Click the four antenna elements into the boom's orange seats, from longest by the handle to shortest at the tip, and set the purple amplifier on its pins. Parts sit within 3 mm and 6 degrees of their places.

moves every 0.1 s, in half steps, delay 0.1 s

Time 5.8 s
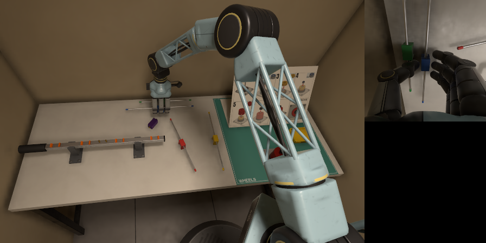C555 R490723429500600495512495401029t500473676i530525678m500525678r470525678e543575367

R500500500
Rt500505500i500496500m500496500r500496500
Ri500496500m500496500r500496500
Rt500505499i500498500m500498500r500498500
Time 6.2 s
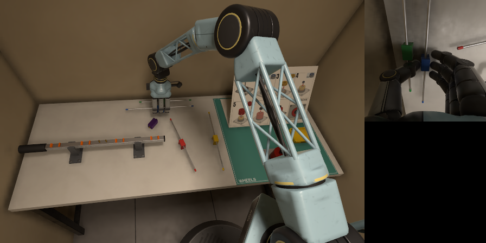C555 R490723429500600495512495401021t500477676i530522678m500522678r470522678e543575367

Rt500512495i500495498m500495498r500495498
Rt500518492i500493497m500491497r500493497
R500496500t500514494i500495498m500491497r500495498
R500478500t500510496i500496499m500488496r500496499
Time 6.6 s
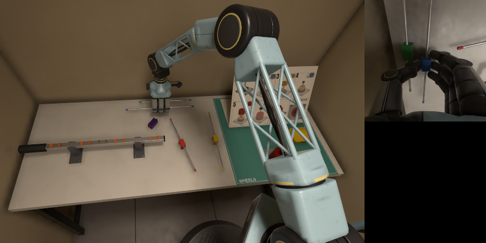C555 R490723429500600495512495401017t500483674i530517676m500523678r470517676e543575367

R500462500m500486496r500498500
R500468500t500508498
Rt500507498i500498500
Rt500507498i500499500m500487496r500499500
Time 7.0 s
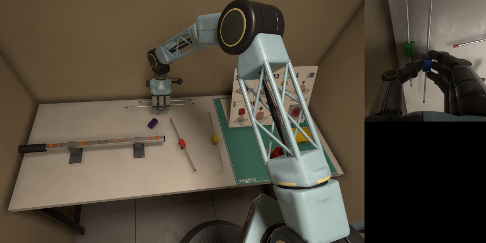C555 R490718429500600495512495401017t500483674i530515676m500523678r470515676e544572366

Rt500506498m500492497r500501500
Rt500505498i500501500
Rt500503499i500502501m500493498r500502501
R495484497500504500500t500502499m500493498
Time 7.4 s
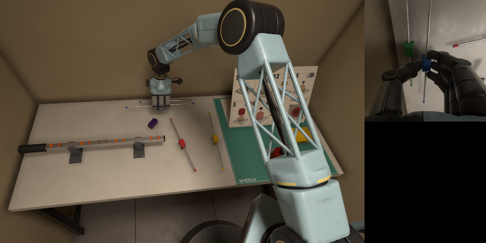C555 R490718429500600495512495401018t500482675i530515676m500523678r470516676e544572366

R487458491500510500500m500492498
R469442481500520500500m500491497
R442448466500532500500m500492498
R422464453498540500500
